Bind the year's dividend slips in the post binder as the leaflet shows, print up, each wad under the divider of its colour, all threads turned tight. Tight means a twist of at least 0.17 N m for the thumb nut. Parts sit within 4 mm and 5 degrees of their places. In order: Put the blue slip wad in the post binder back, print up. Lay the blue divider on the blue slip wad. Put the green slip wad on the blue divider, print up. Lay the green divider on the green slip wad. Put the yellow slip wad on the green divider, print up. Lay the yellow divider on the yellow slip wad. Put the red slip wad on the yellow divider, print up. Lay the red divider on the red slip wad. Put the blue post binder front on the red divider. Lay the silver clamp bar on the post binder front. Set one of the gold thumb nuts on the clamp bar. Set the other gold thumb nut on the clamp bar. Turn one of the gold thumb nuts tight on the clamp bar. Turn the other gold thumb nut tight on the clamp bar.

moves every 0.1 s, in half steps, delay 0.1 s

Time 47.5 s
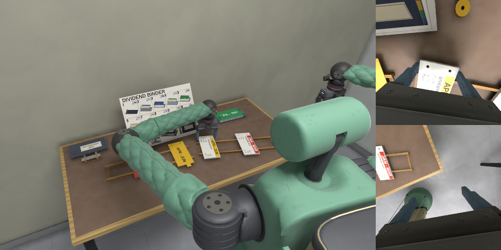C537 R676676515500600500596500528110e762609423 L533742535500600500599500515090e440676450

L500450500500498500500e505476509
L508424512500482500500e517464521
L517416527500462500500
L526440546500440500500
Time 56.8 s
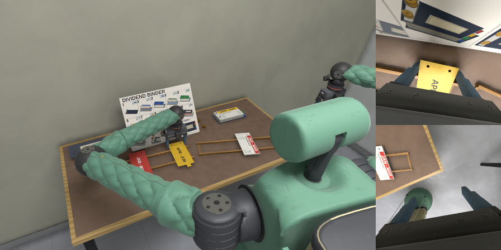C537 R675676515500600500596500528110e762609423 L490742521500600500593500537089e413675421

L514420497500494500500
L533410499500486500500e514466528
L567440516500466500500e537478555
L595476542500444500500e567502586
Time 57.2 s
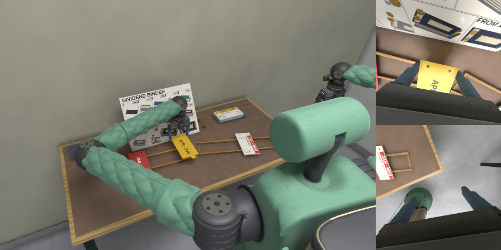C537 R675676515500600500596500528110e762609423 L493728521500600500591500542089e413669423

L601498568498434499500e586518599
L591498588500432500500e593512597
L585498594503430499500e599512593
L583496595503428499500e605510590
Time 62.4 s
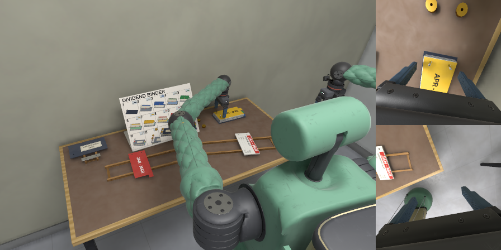C537 R676676515500600500596500528110e762609423 L558731589500600500466500594102e496671478

L535482445500574500500e492498499
L537498440500580500500e492506499
L537496440498580499500e495506498
L537498440498582499500e498506499
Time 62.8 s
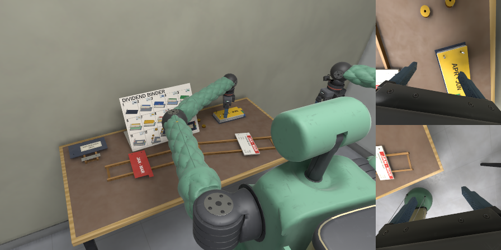C537 R676676515500600500596500528110e762609423 L564725580499600500509500600102e489668476

L536498442498580499500e499508497
L536498442498578499500e501506498
L537498440500580500500e499504497
L539500436500580500500e501508498
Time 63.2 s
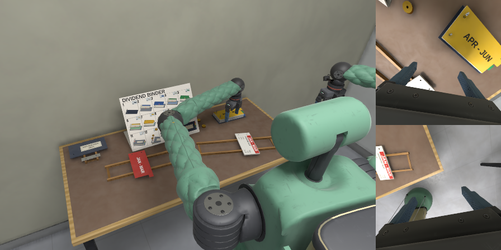C537 R676676515500600500596500528110e762609423 L574726566500600500570500571102e485669475

L544510430498578499500e506512501
L545526428498560499500e507524499
L545538428500540500500e513526501
L533538445500520500500
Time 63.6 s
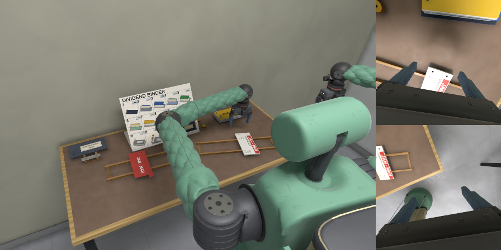C537 R676676515500600500596500528110e762609423 L582727554500600500596500528102e482670474

L522526464498508499500
L510512482
hold
L500496496
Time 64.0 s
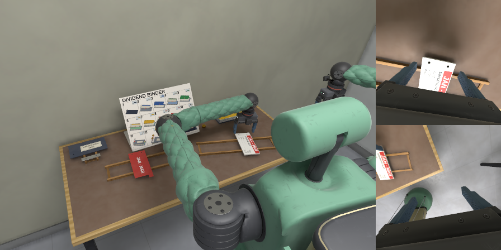C537 R676676515500600500596500528110e761609423 L589735544500600500599500514102e483674474

hold
L499498497
L498510499
L497524497
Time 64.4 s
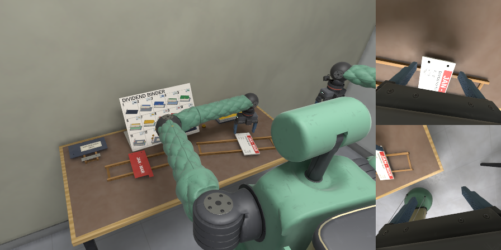C537 R676676515500600500596500528110e761609423 L589735543500600499599500514102e483674474

L497528497
L496524498
L499512497502498501500
hold
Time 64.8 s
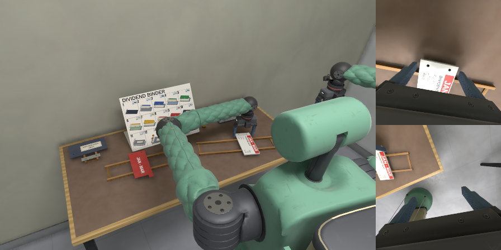C537 R676676515500600500596500528110e761609423 L588741543500600499599500514102e483677473

L499496497
L499496497500500500484
hold
hold
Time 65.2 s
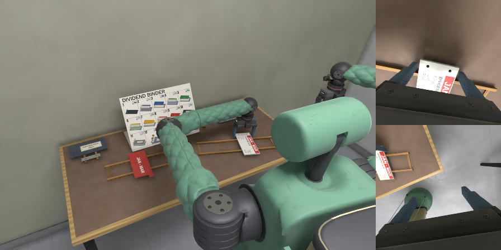C537 R676676515500600500596500528110e761609423 L588742543499600500599501515102e483678473

hold
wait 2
L499496497501500498494
hold
L499498497500500500500
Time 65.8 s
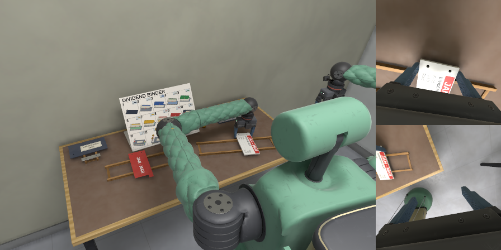C537 R676676515500600500596500528110e761609423 L588742543500600500599500515090e483678473

hold
hold
L498476499
L497452501500498500500
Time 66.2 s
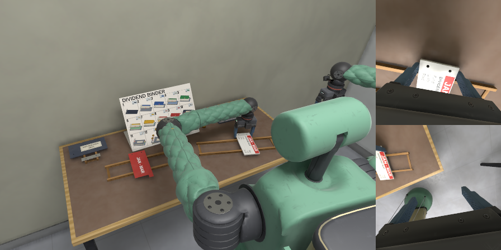C537 R676676515500600500596500528110e761609423 L588742543499600500599501515090e483678473

L492424508500484500500e508466508
L489412521500466500500e511460509
L482438536500444500500e515476506
L477476549500426500500e525496509
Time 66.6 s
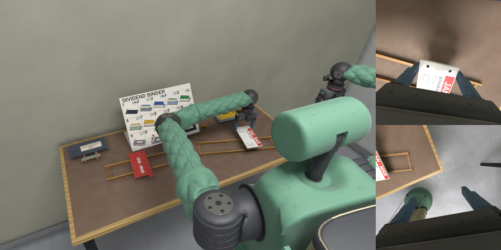C537 R676676515500600500596500528110e761609423 L587728546500600500596500528090e482670474

L471494555500418500500e527506508
L472496553500418500500e526510505
L473496552501418498500e531510509
L473496552502418501500e532508507
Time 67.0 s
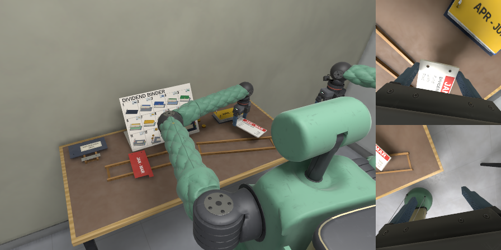C537 R676676516500600500596500528110e761608423 L582725557500600499564501577090e485670475

L473494552502418501500e535506509
L475494552502420501500e540504509
L471500561500418500500e547506507
L464504572501424498500e558508512
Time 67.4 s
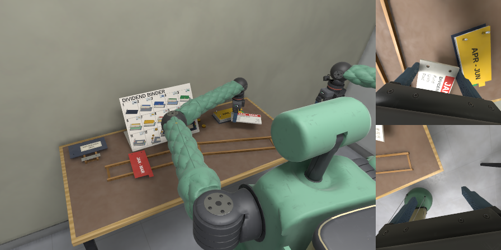C537 R676676515500600500596500528110e761609423 L576725570500600499506501600090e490670476

L459510583502442501500e573504512
L458514586502462501500e589498515
L468514569502482501500
L476508544
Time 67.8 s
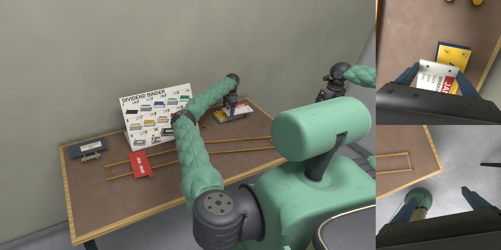C537 R676676515500600500596500528110e762609423 L568728587500600499462501593090e502670479

L488500519
L495496502
hold
hold
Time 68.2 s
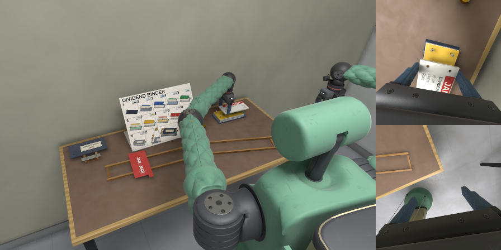C537 R676676515500600500596500528110e761609423 L565730594500600499460500592090e507670480

L499496497
hold
L492496492
L478498486
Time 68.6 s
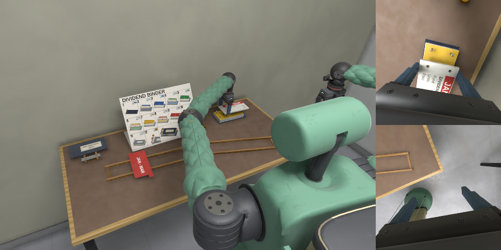C537 R676676515500600500596500528110e762609423 L565730594500600499460500592090e508670480

L466500483501500498500
L462502483
L473504486
L489508491
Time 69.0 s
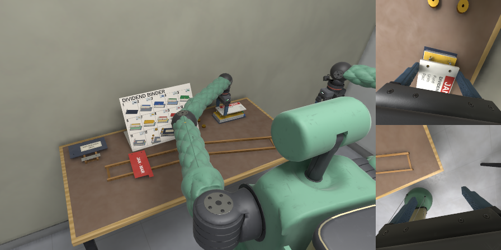C537 R675676515500600500596500528110e761609423 L559731591500600500460500592090e499671478

L498510495
L499510497
L499512497
L499510497
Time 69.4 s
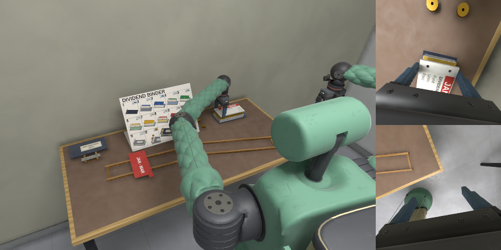C537 R676676515500600500596500528110e762609423 L557733590500600500460500592090e498673478

L499506497
hold
hold
hold
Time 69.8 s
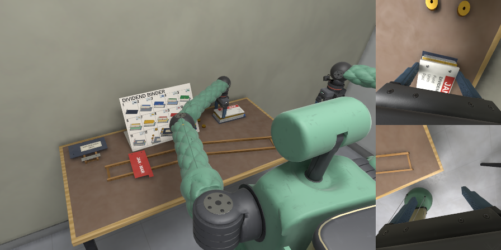C537 R676676515500600500596500528110e761609423 L557735590500600500460500592090e498674478

L497498497e524494506
L497492497e522494505
hold
hold
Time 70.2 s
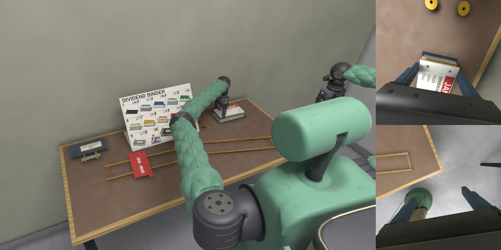C537 R676676515500600500596500528110e761609423 L557735590500600500460500592090e498672478

hold
L499496497
L499502497
L499506497
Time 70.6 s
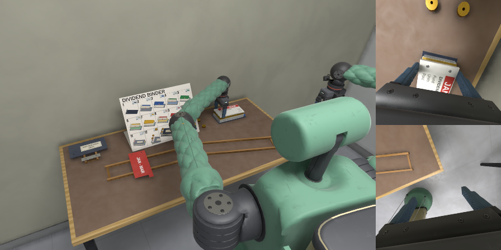C537 R676676515500600500596500528110e762609423 L557734590500600500460500592090e498672478

hold
hold
hold
L500506496
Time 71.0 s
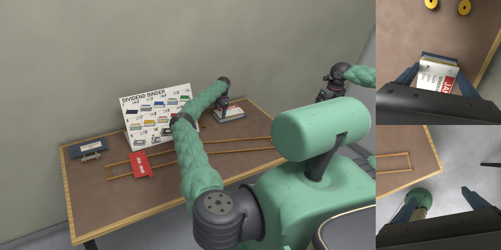C537 R676676515500600500596500528110e762609423 L557736591500600500460500592090e498673478

L500514496500498500512
L499510497
hold
hold
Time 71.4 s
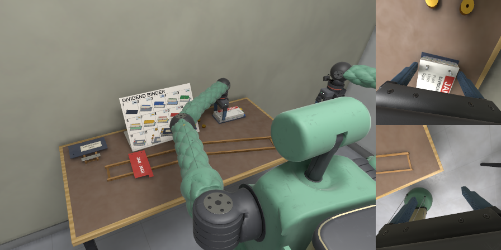C537 R676676515500600500596500528110e762609423 L557738590500600499459501591102e498675478

hold
hold
L497474497
L495452491500504500500
L476438470500522500500
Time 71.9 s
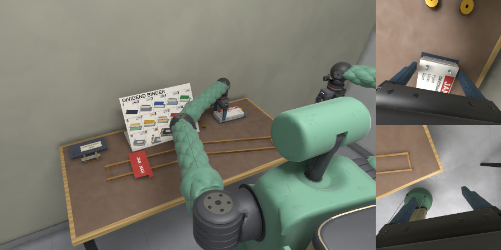C537 R676676515500600500596500528110e762609423 L557737590500600499459501591102e498674478

L452440444500540500500e423484482
L430460421501558498500e391490470
L417484405501572498500e377500457
L413498401498576499500
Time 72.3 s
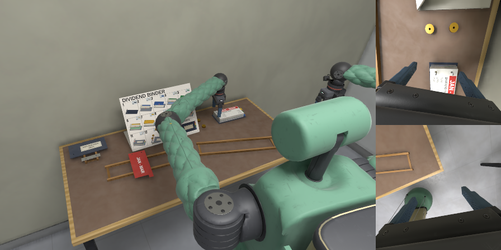C537 R675676515500600500596500528110e761608423 L548725580500600500487500599102e478669473

L412498398497576501500
L412498396498578499500
L414498397498576499500e398500434
L410498395498578499500
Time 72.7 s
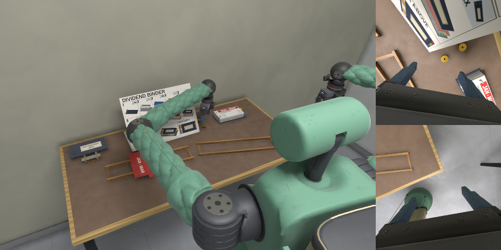C537 R675676515500600500596500528110e762609423 L532725561500600501535499594102e451671459

L411498398497574501500
L405500404497566501500
L401500413498556499500e420496419
L393500420498540499500e422492414
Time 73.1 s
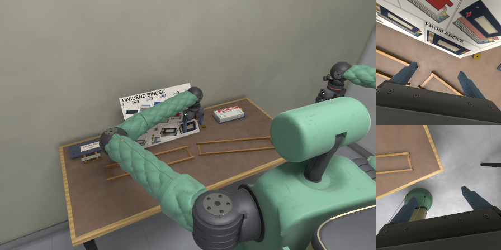C537 R675676515500600500596500528110e762609423 L511725537500600501583500556102e428669440

L385498428498524499500e429496412
L379498436498512499500e435496410
L379498443e444498414
L379498447e451496417
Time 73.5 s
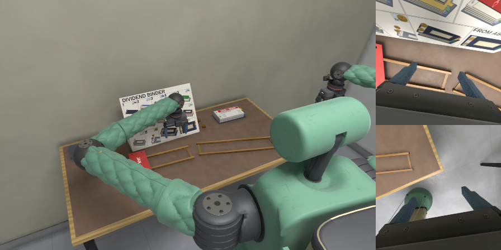C537 R675676515500600500596500528110e762609423 L486725521500600500593500537102e411667419

L377500446499500502500e455494417
L381506448e460496417
L381514448e465500419
L392530453e474508430
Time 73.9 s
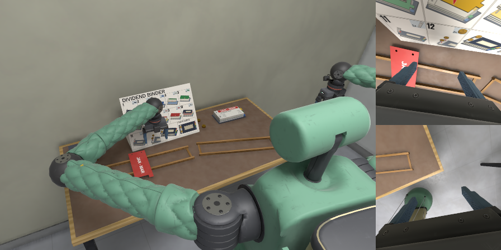C537 R675676515500600500596500528110e762609423 L460726510500600500593500536102e400666398

L405542458e480508441
L435540469
L459532480
L482516490
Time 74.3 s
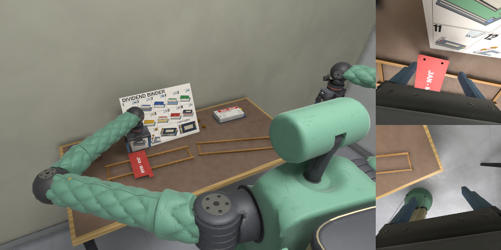C537 R675676515500600500596500528110e762610423 L440734501500600500593500536102e395667384

hold
hold
hold
hold
hold
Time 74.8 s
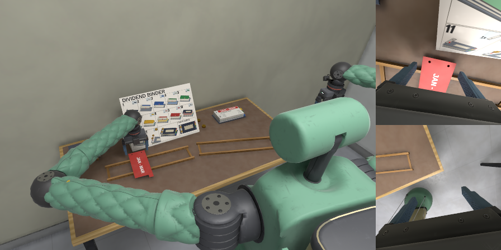C537 R675676515500600500596500528110e762609423 L438736500500600500593500536102e394667382

L500500500
hold
L500498500
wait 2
L499510497
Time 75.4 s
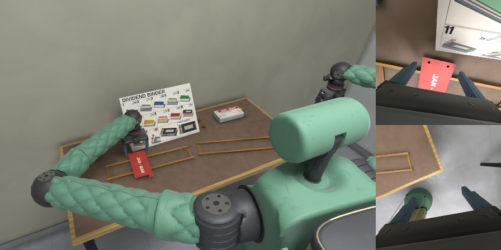C537 R675676515500600500596500528110e762609423 L438737501500600500593500536102e395667382

L499522497
L499526497
L499522497
L499512497
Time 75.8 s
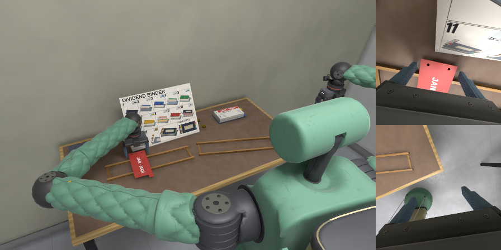C537 R675676515500600500596500528110e762609423 L438741500500600500593500536102e395669383

hold
hold
L501498498500500500483
hold
hold
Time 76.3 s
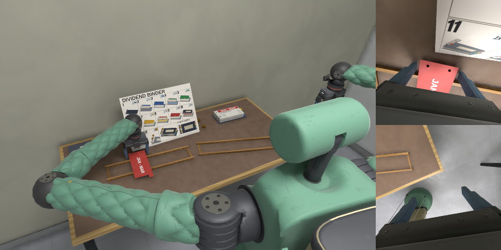C537 R675676515500600500596500528110e762609423 L438743500500600499593501536096e395669383

hold
hold
L499496497501500498494
hold
L498498499
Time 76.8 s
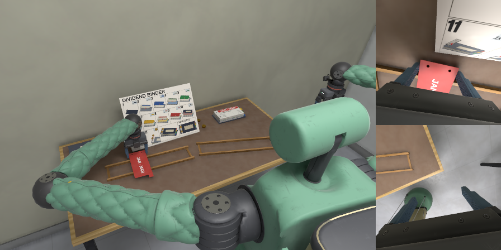C537 R675676515500600500596500528110e762609423 L438742500500600500593500536090e395670383

hold
hold
hold
L499476497
L503452499
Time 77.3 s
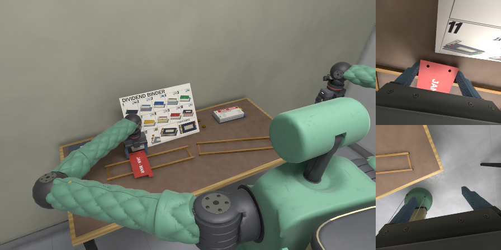C537 R675676515500600500596500528110e762609423 L438742500500600500593500536090e395670383

L518426508500494500500
L540416518500486500500e509476539
L572440534500476500500
L600470550500468500500
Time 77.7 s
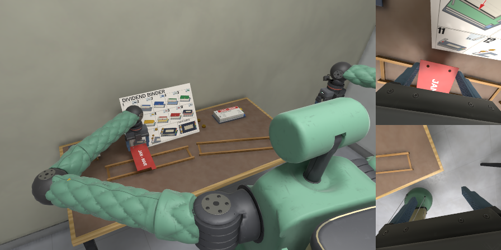C537 R675676515500600500596500528110e762609423 L442729503500600500591500541089e395665385

L612492558499464502500
L612498558500462500500e549510607
L611498555501462498500e552506601
L611496555503462499500
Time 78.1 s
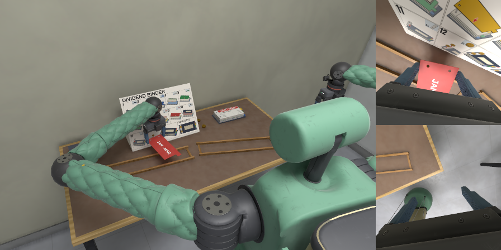C537 R675677516500600500596500528110e762609423 L465726515500600499577501564089e403667405

L614498554502462501500
L611496555500464500500
L613498556501462498500e577512599
L611498555501462498500e579508594
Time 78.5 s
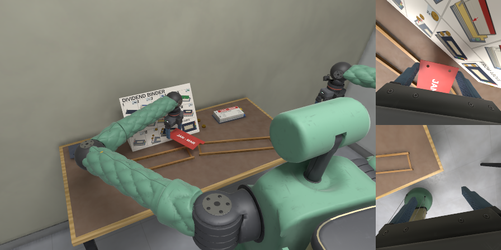C537 R676676515500600500596500528110e762609423 L490725528500600499556501583089e416669426

L611496555502462501500e586510592
L611498555502462501500e590514588
L611496555501464498500e595512583
L610496557501462498500e602510582
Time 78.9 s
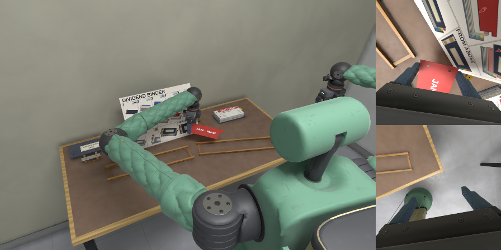C537 R676676515500600500596500528110e762609423 L515726541499600499529501596089e433670445

L605496564502460501500e608508578
L598498571502460501500e614508574
L590496583503458499500e622504571
L580498592503458499500e627502564
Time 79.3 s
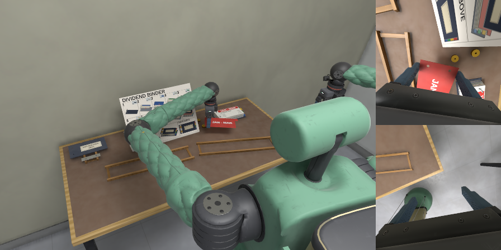C537 R676676515500600500596500528110e762609423 L536726554500600499503501600089e455671461

L574500600503458499500e642502564
L566504603502462501500e651498555
L561508601502472501500
L551514588504484502500
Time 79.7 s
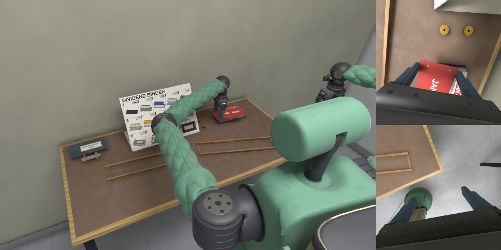C537 R676676515500600500596500528110e762609423 L556727578500600498468502595089e483670474

L537514564504490500500
L524510541
L505504519
hold
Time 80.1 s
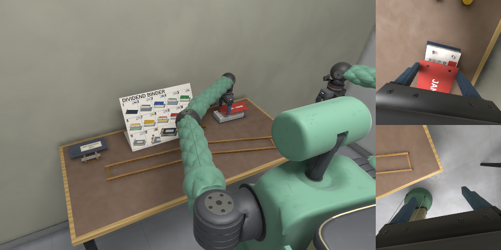C537 R676677515500600500596500528110e761608423 L564730592500600499460501592089e506670479

L496496498
hold
L498496495
L484498491
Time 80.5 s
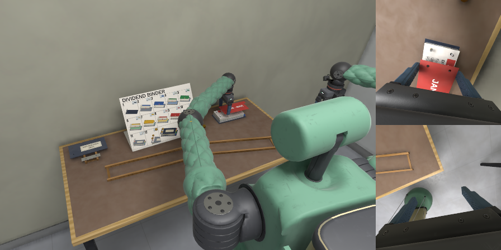C537 R675676515500600500596500528110e761608423 L565731594500600500460500592089e507670480

L470500485
L460502481
L466504483
L479508489e507502503
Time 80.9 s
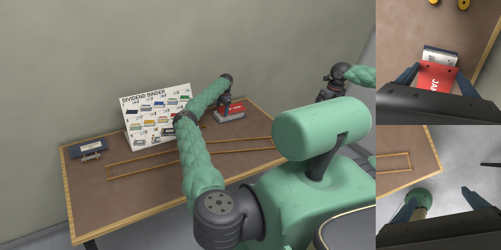C537 R676676515500600500596500528110e761608423 L560731592500600500460500592089e500671478

L493510495e525502507
L499510497
L499512497
L499516497
